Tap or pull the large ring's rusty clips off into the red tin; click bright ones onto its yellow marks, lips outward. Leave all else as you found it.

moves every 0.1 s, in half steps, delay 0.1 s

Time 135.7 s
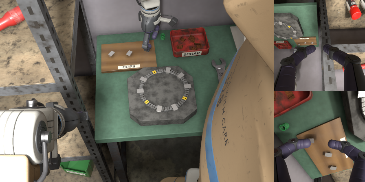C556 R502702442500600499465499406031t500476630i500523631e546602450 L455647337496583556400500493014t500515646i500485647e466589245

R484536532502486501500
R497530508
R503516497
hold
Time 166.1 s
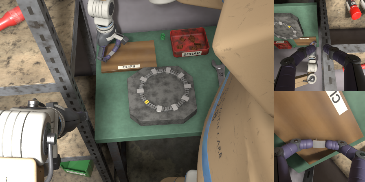C556 R466716440501600502443502418019t500481629i500517629e513628425 L455647337496583556400500493014t500515646i500485647e466594246

R506438489502490501500t500504499
R509422480500476500500i500495498
R522436463498454499500i500494498e517442536
R532464448499432497500e517450530
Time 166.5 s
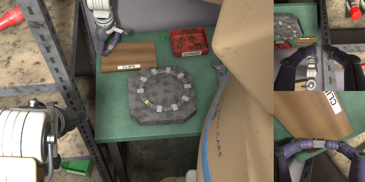C556 R466706438500600502450502413018t500482629i500517630e516623431 L455647337496583556400500493014t500515646i500485647e466594245

R538484442499418497500e511462521
R534494440497416497500e505464510
R534498440497418497500e497462503
R534496440498418499500e497462501
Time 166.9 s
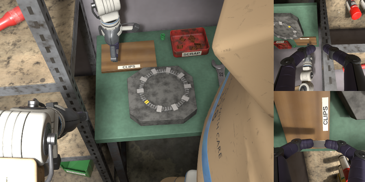C556 R473701427501600502505502400018t500482630i500516630e520613437 L455647337496583556400500493014t500515646i500485647e466594245

R534496442498418499500e498476499
R534496442496418499500
R534498442497418497500
R534496442499418497500
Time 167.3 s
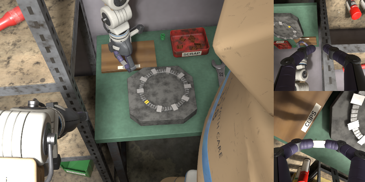C556 R480701414500600501563501423018t500482630i500516630e521607438 L455647337496583556400500493014t500515646i500485647e466594246

R532496441498420499500
R533498439498418499500
R532498441498418499500
R533496439498416499500e474494478
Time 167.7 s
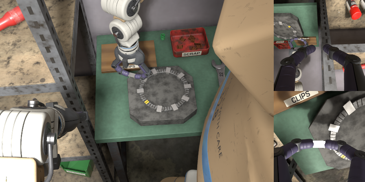C556 R487701401500600501597500475018t500482630i500516630e518607436 L455647337496583556400500493014t500515646i500485647e466594246

R534496442500418500500
R534498442500420500500
R531506445498422499500
R526514452498432499500
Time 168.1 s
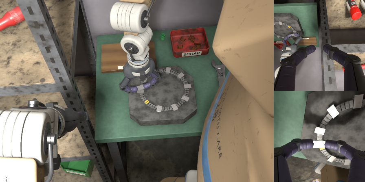C556 R494701389500600501593500537018t500482630i500516630e513606431 L455647337496583556400500493014t500515646i500485647e466594246

R517520470500462500500
R509524486500486500500
R503516499
hold
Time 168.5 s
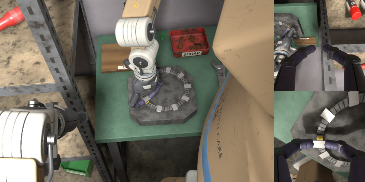C556 R498706382500600500576500565018t500482630i500516630e509610427 L455647337496583556400500493014t500515646i500485647e466594246

R501498498500500500500
hold
R501496498499500502500t500503499i500493497
R502498501493500508500
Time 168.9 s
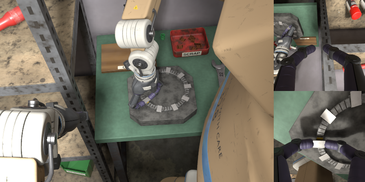C556 R498707382500600500576500565018t500482630i500516630e509611427 L455647337496583556400500493014t500515646i500485647e466594246

R502500501486500514500
R504502501486500516500
R504504501488500515500
R501502498
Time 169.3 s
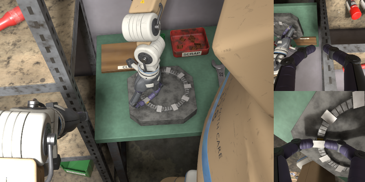C556 R498708383492599492575512565018t500482630i500516630e516613433 L455647337496583556400500493014t500515646i500485647e466594246

R498498495501500498500
R496500492507500492500
R499502496514500486500
R501504496514500484500
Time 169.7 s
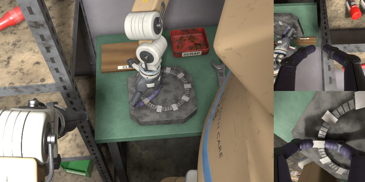C556 R497709382491599492575512565018t500482630i500516630e516613433 L455647337496583556400500493014t500515646i500485647e466594246

R501504496511500487500e464494459
R501500498507500492500
hold
hold
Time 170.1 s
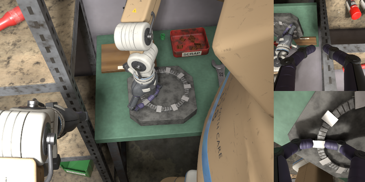C556 R497710382501600500576499565018t500482630i500516630e509612426 L455647337496583556400500493014t500515646i500485647e466594246

hold
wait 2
R498500499
hold
hold
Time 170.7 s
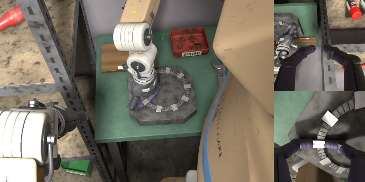C556 R497710382501600500575499566018t500482630i500516630e508612426 L455647337496583556400500493014t500515646i500485647e466594246

hold
hold
Rt500502499i500497498
Rt500501500i500499500
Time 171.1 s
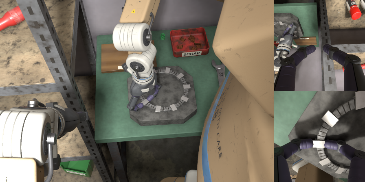C556 R497710382501600500576499566018t500481630i500516630e508612426 L455647337496583556400500493014t500515646i500485647e466594246

Rt500498500i500502500
Rt500496500i500504500
Rt500494501i500507500
Rt500496500
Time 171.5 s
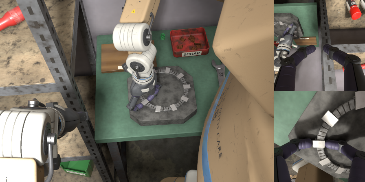C556 R497710382501600500576499566024t500478630i500519630e508612426 L455647337496583556400500493014t500515646i500485647e466594246

hold
Rt500500499i500501500
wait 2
R503494499
R503488499
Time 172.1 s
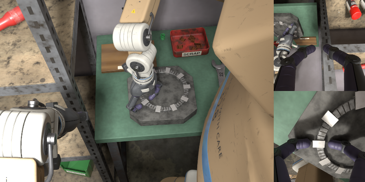C556 R497710382501600500575499566032t500476630i500524631e508612426 L455647337496583556400500493014t500515646i500485647e466594246

R504482499
R508480503
R514484509500502500500
R522492514499502502500
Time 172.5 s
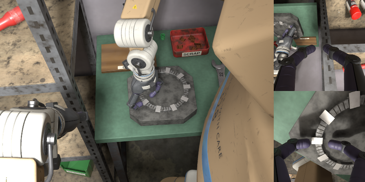C556 R498707383501600500576499565032t500476630i500524631e509610427 L455647337496583556400500493014t500515646i500485647e466594246

R522500514
R514506509
R506510502
R503510499
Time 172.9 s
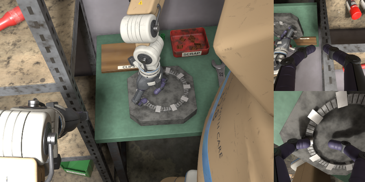C556 R501708386500600500576500565031t500476630i500524631e512611430 L455647337496583556400500493014t500515646i500485647e466594246

R503512499
R504518499t500499502
R506518502t500498504
hold
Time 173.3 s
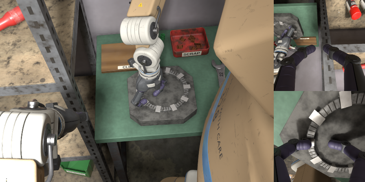C556 R500709386499600499576502565029t500478625i500524631e513612430 L455647337496583556400500493014t500515646i500485647e466594246

hold
R508502503t500496507
R508488503t500495508
R504462501t500495508
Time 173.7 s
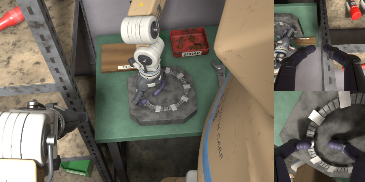C556 R501708386499600499576501565031t500476630i500524631e513611431 L455647337496583556400500493014t500515646i500485647e466594246

R497434497t500490504i500506500
R483416489t500489504i500514508
R468410482t500490504e484424479
R461420477t500494503e481422470
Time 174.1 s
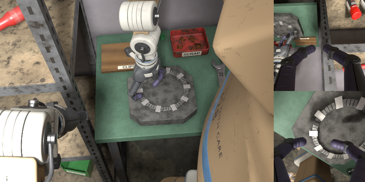C556 R498694385500600499576501565051t500465636i500532635e513604431 L455647337496583556400500493014t500515646i500485647e466594246

R459432477t500498501e484438469
R470456483i500501500e489462477
R483472489e494478487
R493486495e496488492
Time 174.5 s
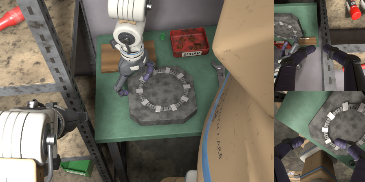C556 R490682381500600500576500565059t500462638i500537638e510590425 L455647337496583556400500493014t500515646i500485647e466594246

hold
hold
hold
hold
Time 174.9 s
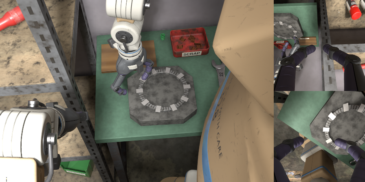C556 R490681381500600500576500565059t500462638i500538638e509588424 L455647337496583556400500493014t500515646i500485647e466594246

hold
hold
hold
hold
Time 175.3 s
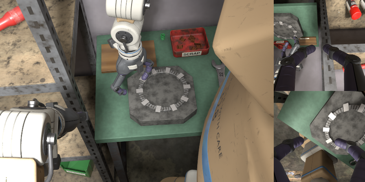C556 R490681381500600500576500565059t500462638i500538638e509588424 L455647337496583556400500493014t500515646i500485647e466594246

hold
hold
hold
hold
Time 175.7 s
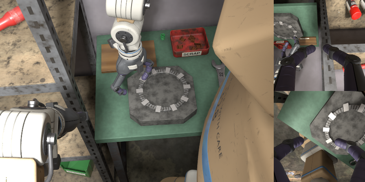C556 R490681381500600500576500565059t500462638i500538638e509588424 L455647337496583556400500493014t500515646i500485647e466594246

done
